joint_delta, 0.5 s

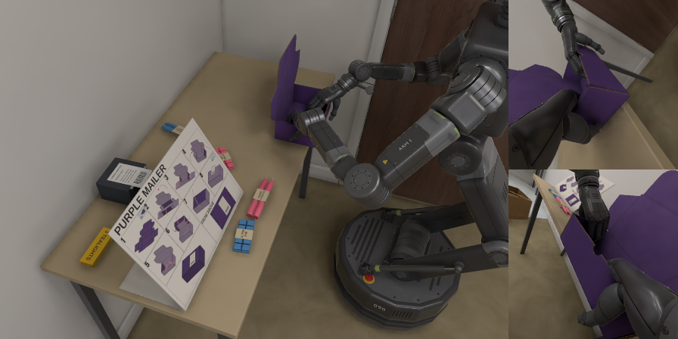R joints 19 24 -37 97 50 -47 -23, 450 -39 786, 14 23 -96, 58 77 27, 76, tips 15 1 124, 21 92 125, 4 91 125, -13 93 121, -28 94 107. L joints 35 42 -53 98 59 -42 -51, 492 139 812, 47 3 -88, -16 99 -5, 4, tips 16 -39 123, 21 -58 124, 4 -58 124, -12 -59 121, -28 -59 109. Torso joints 330. Base. Camera 92 1179 1769, 33 -62 -71, -88 -48 1

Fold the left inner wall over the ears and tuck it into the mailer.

R504497492481494479506485t500500500i500500500m500482500r500500501l500500500 L502501504505499499506496t502473487i499511495m500509496r500503499l501503499 B500500500
